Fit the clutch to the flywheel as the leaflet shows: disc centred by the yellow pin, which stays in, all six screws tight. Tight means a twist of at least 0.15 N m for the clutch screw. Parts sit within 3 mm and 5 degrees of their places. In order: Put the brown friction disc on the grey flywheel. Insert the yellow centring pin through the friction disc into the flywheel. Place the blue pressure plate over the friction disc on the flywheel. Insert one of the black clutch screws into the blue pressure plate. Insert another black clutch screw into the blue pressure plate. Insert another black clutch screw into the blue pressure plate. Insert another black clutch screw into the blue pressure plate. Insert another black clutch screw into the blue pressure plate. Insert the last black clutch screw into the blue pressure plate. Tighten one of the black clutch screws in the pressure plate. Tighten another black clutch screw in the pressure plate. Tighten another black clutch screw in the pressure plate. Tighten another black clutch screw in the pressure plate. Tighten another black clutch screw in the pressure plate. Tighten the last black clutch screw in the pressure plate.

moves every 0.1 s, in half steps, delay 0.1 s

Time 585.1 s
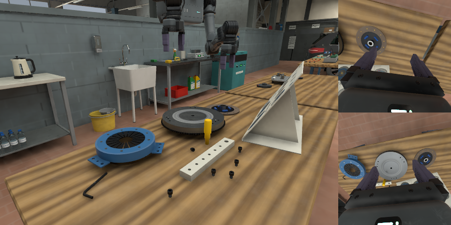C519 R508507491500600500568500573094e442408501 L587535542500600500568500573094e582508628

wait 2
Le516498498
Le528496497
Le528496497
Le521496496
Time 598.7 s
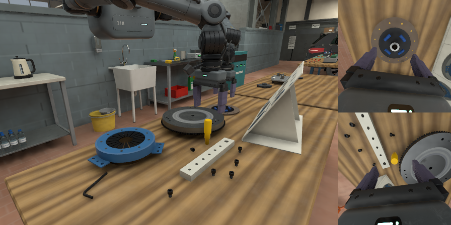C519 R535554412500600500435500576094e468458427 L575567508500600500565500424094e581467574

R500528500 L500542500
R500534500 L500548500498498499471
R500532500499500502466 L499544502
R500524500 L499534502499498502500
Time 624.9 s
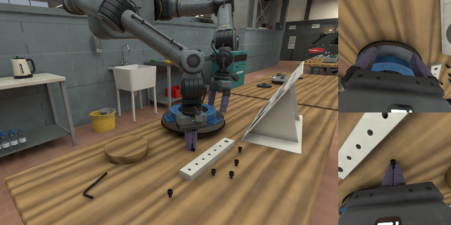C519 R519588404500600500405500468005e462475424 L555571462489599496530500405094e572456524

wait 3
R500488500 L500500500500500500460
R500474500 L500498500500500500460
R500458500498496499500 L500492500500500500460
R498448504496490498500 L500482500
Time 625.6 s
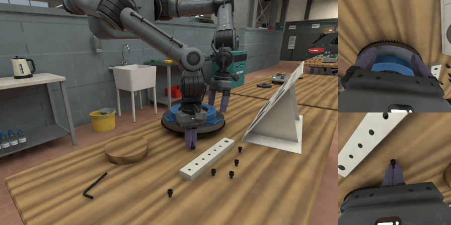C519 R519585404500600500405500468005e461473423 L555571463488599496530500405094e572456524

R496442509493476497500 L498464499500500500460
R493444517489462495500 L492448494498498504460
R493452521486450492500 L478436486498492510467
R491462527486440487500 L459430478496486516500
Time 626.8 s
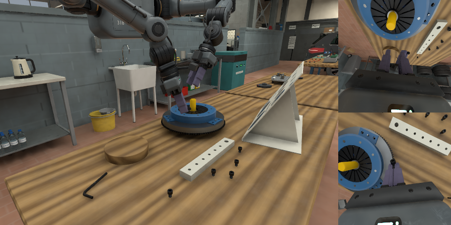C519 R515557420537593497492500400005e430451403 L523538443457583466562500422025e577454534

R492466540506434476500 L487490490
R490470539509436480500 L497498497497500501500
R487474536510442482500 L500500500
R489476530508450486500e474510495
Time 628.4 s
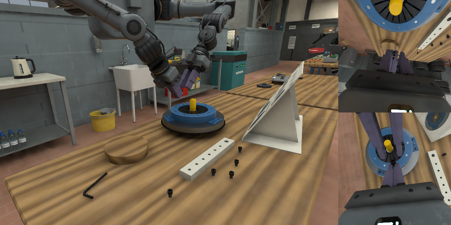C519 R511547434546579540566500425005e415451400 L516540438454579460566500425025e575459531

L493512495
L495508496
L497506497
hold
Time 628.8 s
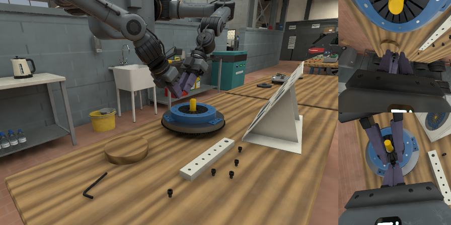C519 R511547434546579540566500425005e415451400 L514543437454579460566500425025e574461529

hold
hold
L500500500500500500475
hold
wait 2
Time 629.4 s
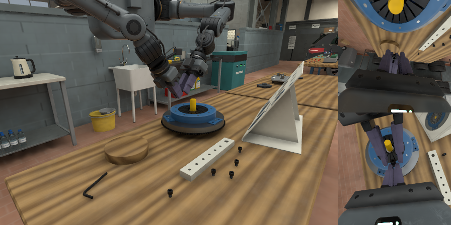C519 R511547434546579540566500425005e415451400 L514544437454579460566500425025e574462529

hold
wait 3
R500500500500500500520
hold
hold
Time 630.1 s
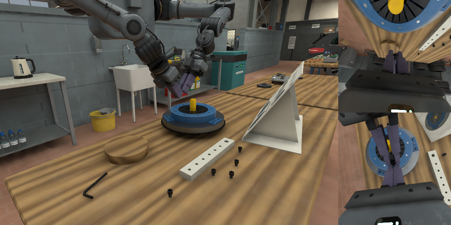C519 R511547434546579540566500425005e415451400 L514544437455579460566500425012e574462529

hold
hold
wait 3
R497494497
R492488492
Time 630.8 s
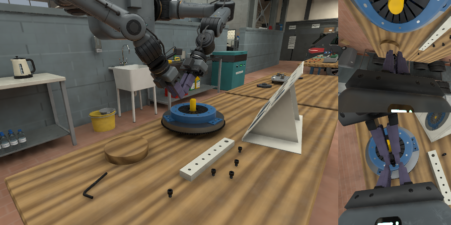C519 R511547434546579540566500425025e415451400 L514544437454579460566500425012e574462529

R486478487499502502500
R477470482499504502500 L502500501500498500500
R463472469498514504500 L505500509503490497500
R449480457495526507500 L508500523507480494500
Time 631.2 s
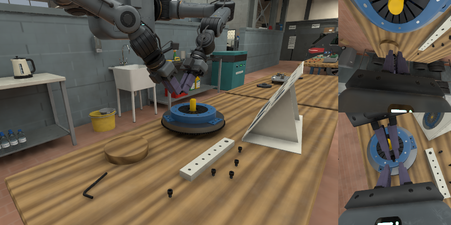C519 R507541430546580539564500423025e410448399 L514544437456580459567500426012e574462529

R433494448493540510500 L514500545514464488500e508484517
R421506440495552513500e410506507 L522502566522446483500e509476515
R413514435496560516500e408518513 L528510583531432483500e502476501
R407518432495564517500 L529520599539422486500e495478485
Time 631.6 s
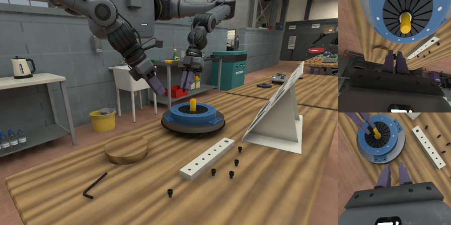C519 R494540420549584522540500408025e393446400 L518544446473587458584500446012e576459533

R405518431497564518500 L530534604541418489500
R405518431498564519500 L527550605542418494500
R405518431500564520500 L521564598541424500500
R406520434503566519500 L518572590537432505500
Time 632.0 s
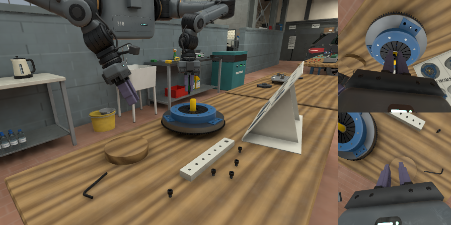C519 R473544405542591497492501400025e376449405 L524551468500598478600501504012e575458530

R406524436506566518500 L512566568525448507500e498536506
R403526437507564518500 L507556544515466506500
R401530436510564517500 L504544521509484504500
R404532440512566514500 L499534506504496502500
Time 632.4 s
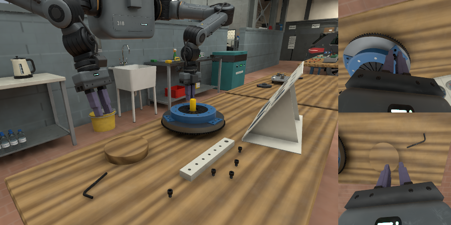C519 R451549391524596485445500416025e368451408 L527565483501600498590500543012e574466531

R403534441514566513500 L500526500500502500500
R403534441515564511500 L502522501500510500500
R404534444516564509500 L502516501500526500500
R408532446516564509500 L502510501500544500500
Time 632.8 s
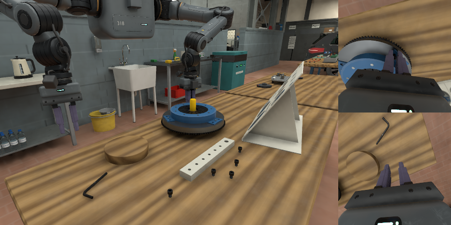C519 R427558376506599488409501459025e363453410 L527572484500600500592500540012e573470531

R419528450515556506500 L504504500500566500500e499484491
R431522458514548504500 L504504500500580500500
R450516470508534501500 L504504500500580500500
R473510482504520500500 L504504500500570500500e498484490
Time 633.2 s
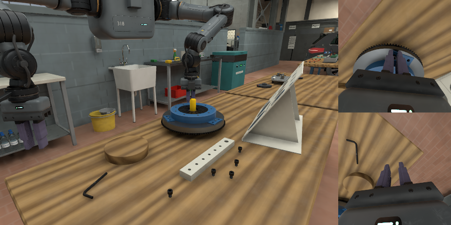C519 R410563366500600499400500499025e364455410 L528572484500600500599500490012e573467529

R488506493503510499500 L503504499500552500500
R497500497 L503504499500534500500
L503504499500516500500
hold
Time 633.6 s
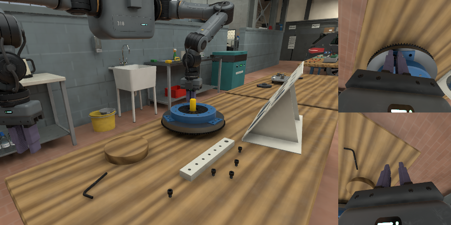C519 R407564365501600500400501505025e364456410 L528572484500600500590500456012e573464528

hold
hold
hold
R501500498
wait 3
L500504500500500500515
L500504500500500500513
hold
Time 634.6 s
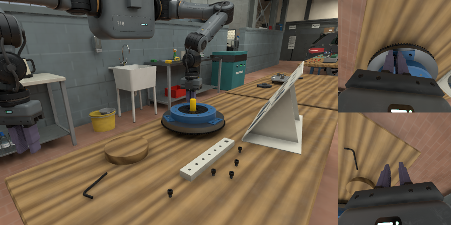C519 R407564365501600500400501505025e364456410 L528572484500600500590500456012e573464528

hold
hold
hold
hold
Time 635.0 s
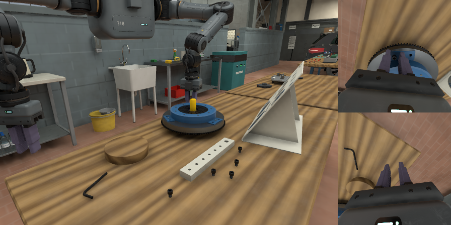C519 R407564365501600500400501505025e364456410 L528573484500600500590500456025e573464528

hold
L502496501
L502490501
L500476500
L498466499
L501462498
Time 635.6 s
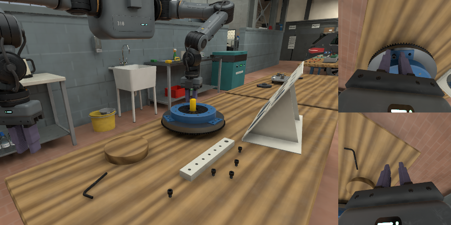C519 R407564365501600500400501505025e364456410 L528570484500600500590500456025e574463528

L501464498
L500474500
L500484500
L500492500
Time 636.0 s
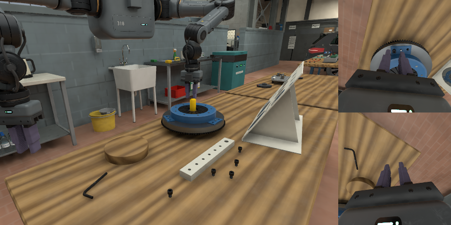C519 R408564365501600500400501505025e364456410 L528563484500600500590500456025e575459529

hold
hold
B500500501
B500500507
B500500518
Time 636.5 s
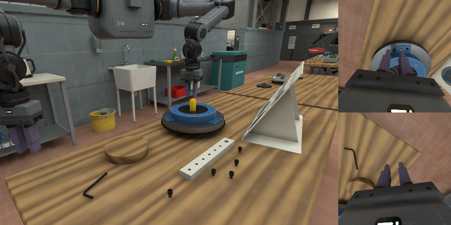C519 R408564365501600500400501505025e364456410 L528562484500600500590500456025e575458530

B500500532
B500500545
B500500555
R500500500 B500500563
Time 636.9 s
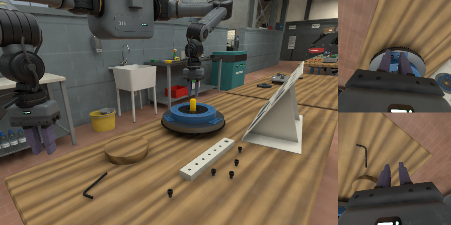C519 R423564362501600500400501496025e375456403 L532562492500600500593500464025e574458541

B500500569
B500500573
B500500574
B500500572
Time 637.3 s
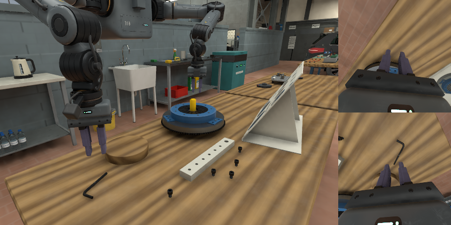C519 R454564361501600500402501478025e404456392 L538562508500600500598500482025e570458568

B500500568
B500500562
B500500553
B500500543
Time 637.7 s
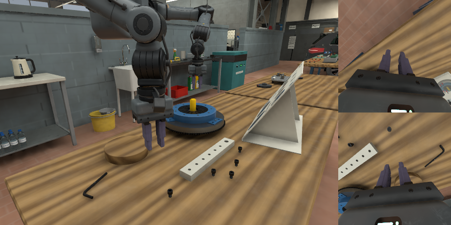C519 R494564368500600500410501455025e434456386 L541562531500600500600500505025e559458594

B500500530
B500500517
hold
hold
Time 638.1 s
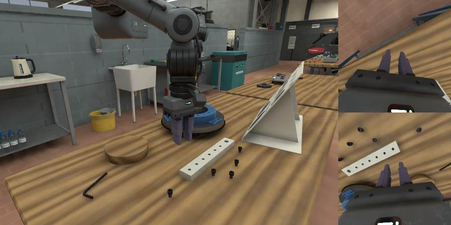C519 R511564374500600500415500447025e449456386 L541562541500600500599500515025e553458605

hold
hold
hold
R496504490500508500500
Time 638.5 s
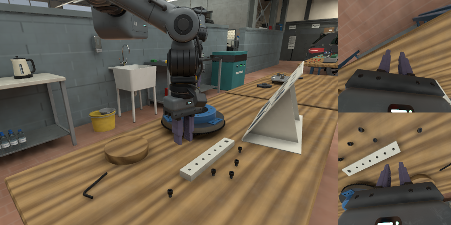C519 R510564374500600500415501447025e449456386 L541562541499600500599501515025e553458604

R491508475500520500500
R483514454500538500500
R476520433500552500500
R472530418500564500500
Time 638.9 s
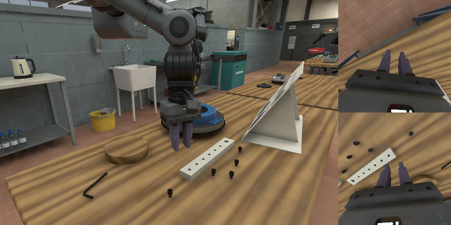C519 R509566368500600500408501461025e448457386 L541562541500600500599500515025e553458604

R471536414500570500500
R474540424499562502500
R480544439499548502500
R488544462498530499500
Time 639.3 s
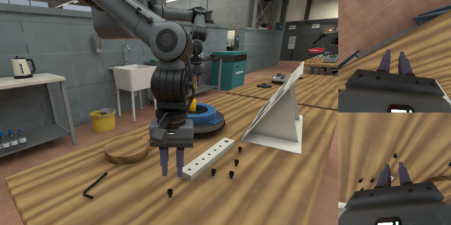C519 R502575349500600501401500513025e453462387 L541562541500600500599500515025e553458604

R493538482498514499500
R497530492500506500500
R501524498
R500516500
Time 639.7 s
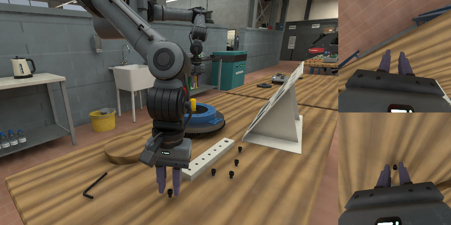C519 R500583345500600501403500524025e458468388 L541562541500600500599500515025e553458604

R500508500
R500504500
hold
hold
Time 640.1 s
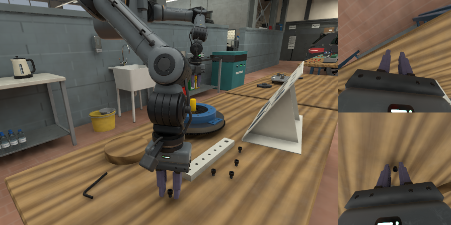C519 R500585345500600501403500524025e460469389 L541562541500600500599500515025e553458604

hold
hold
hold
R498500499
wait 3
R500500500500500500475
hold
hold
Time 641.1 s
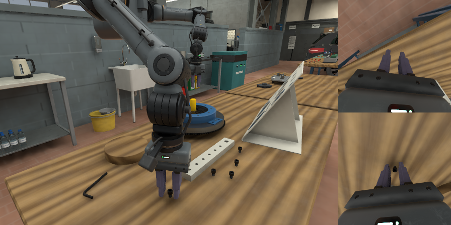C519 R500585345500600500403500524025e459469389 L541562541499600500599500515025e553458604

hold
hold
hold
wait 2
R500490500
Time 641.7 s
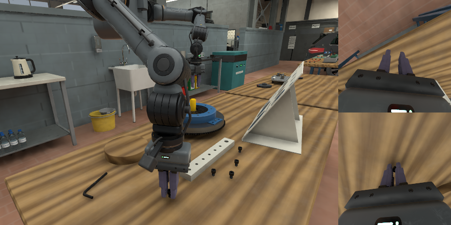C519 R500585345500600500403500524012e459469389 L541562541499600500599501515025e553458604

R500478504
R505466519500504500500
R508460538500510500500
R513460566500518500500e460468487
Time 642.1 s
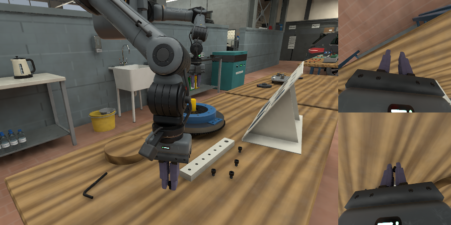C519 R501579348500600500404500526012e456466388 L541562541499600500599501515025e553458604

R518464590500522500500e460468492
R522470607500526500500
R521474613502528501500
R522476616502528501500
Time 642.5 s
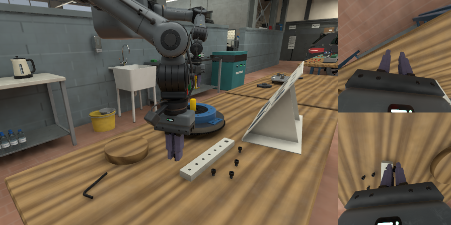C519 R505571368500600499410501543012e447460386 L541562541499600500599501515025e553458604

R522476616502528501500
R515478617502528501500
R507480616502528501500
R494486617502530501500
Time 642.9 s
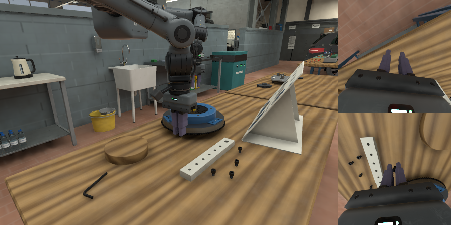C519 R509566394500600500421500561012e446459386 L541562541499600500599501515025e553458604

R483488617500530500500e515496500
R475492615500530500500
R470492616502530501500
R468494617502530501500
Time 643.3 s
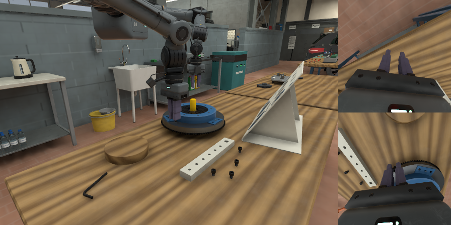C519 R505564420500600499437501578012e449459386 L541562541499600500599501515025e553458605

R469496613502528501500
R472502601502526501500
R477510584500522500500
R484518558500514500500
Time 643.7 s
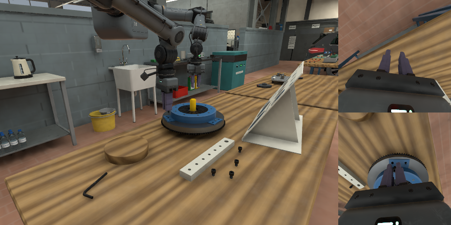C519 R499563443500600500454500589012e459463388 L541562541500600500599500515025e553458604

R490524535502508501500
R496526516
R498526504500502500500
R500524500500506500500
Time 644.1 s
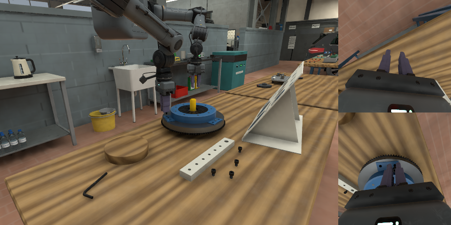C519 R497569450500600500459500591012e466467390 L541562541499600500599500515025e553458604

R500520500500514500500
R500514500500530500500e506500502
R499508502500546500500e505502504
R499504502500556500500e499506502
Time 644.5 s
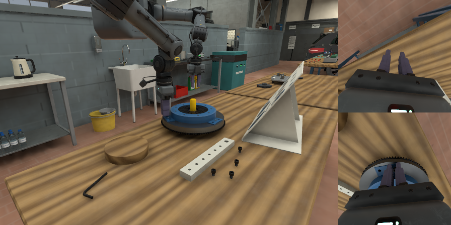C519 R497572450500600500475500597012e467469391 L541562541499600500599501515025e553458605

R499504502500560500500
R500504500500548500500
R500504500500530500500
R501504498500516500500
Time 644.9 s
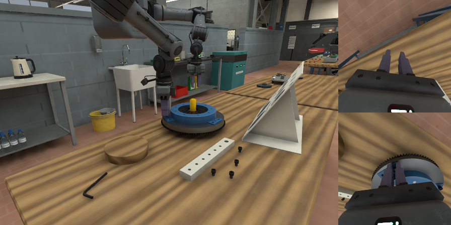C519 R497572451500600500513500599012e467470391 L541562541499600500599501515025e553458604

hold
hold
R501504498498500499514
hold
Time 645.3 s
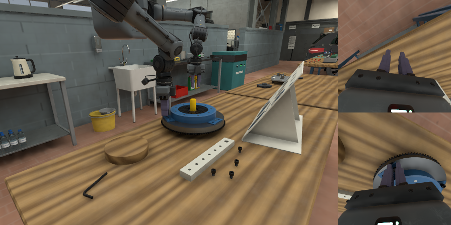C519 R497572451500600500518499598012e467470391 L541562541499600500599501515025e553458604

hold
hold
hold
hold
R500490500
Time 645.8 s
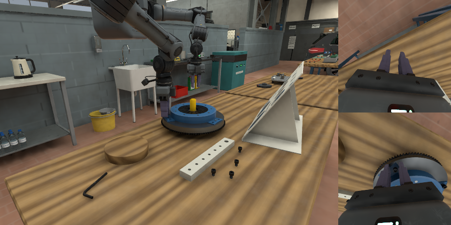C519 R497573451500600500518500598026e467471392 L541562541499600500599500515025e553458604

R500476500
R501460494500496500500
R501448483499490502500
R505446463499480502500
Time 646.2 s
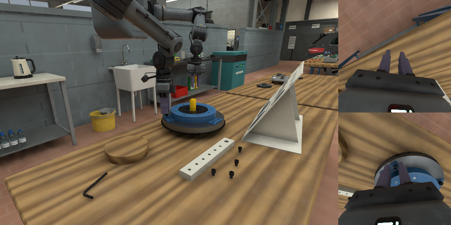C519 R497569451500600500517500598026e466468391 L541562541500600500599500515025e553458605

R508454440500468500500
R509470413500452500500
R511484394500440500500
R514492386500436500500
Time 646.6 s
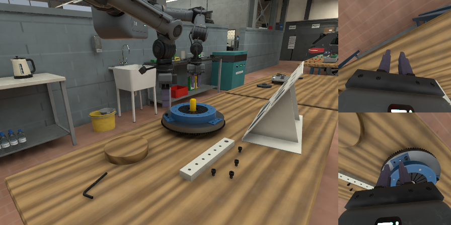C519 R498558437500600500492500600026e454461387 L541562541499600500599501515025e553458605

R515494383500436500500
R521498385500440500500
R528506388500446500500
R540516395498460499500e513496499
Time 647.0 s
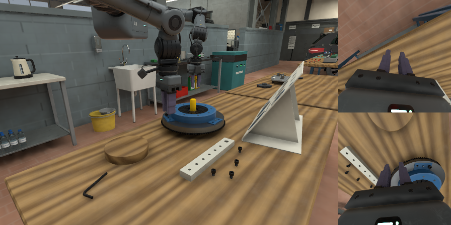C519 R501557412500600501447499585026e440458385 L541562541499600500599501515025e553458605

R548528403498474499500e539502501
R559536408498484499500e559510504
R563544409497490501500e575514508
R567546413498492499500
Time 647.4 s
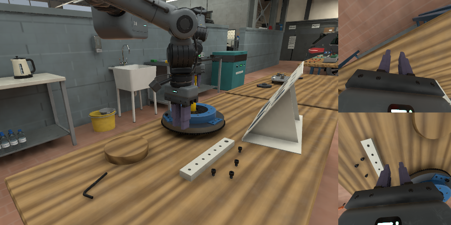C519 R512562390500600501430499571026e447459386 L541562541500600500599500515025e553458604

R566546415498492499500
R556548424498494499500
R547548440498496499500
R532548459
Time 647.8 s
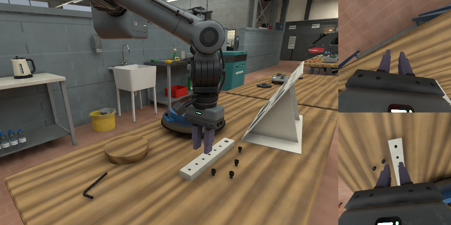C519 R524571373500600500426500567026e466464390 L541562541500600500599500515025e553458604

R520544478498498499500
R508538492
R501530498
R500518500500500500500
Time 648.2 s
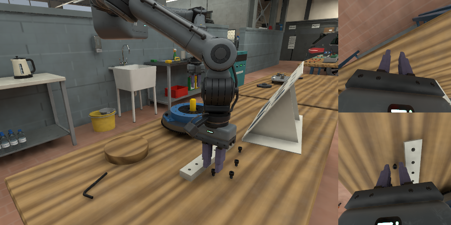C519 R530582365500600500425500566026e476471395 L541562541500600500599500515025e553458604

R502510501
hold
R498502499
hold
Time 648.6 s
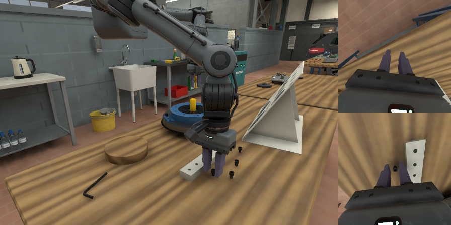C519 R531584365500600500425500566026e477473396 L541562541500600500599500515025e553458604

hold
R500500500500500500475
hold
hold
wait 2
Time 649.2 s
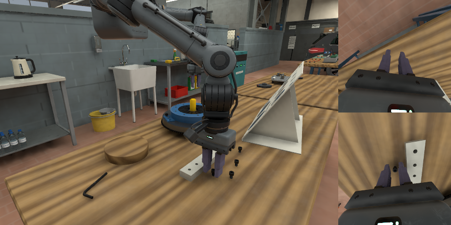C519 R530584364500600500425500566017e477473396 L541562541499600500599501515025e553458604

hold
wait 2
R499490502
R498478506
R493462517
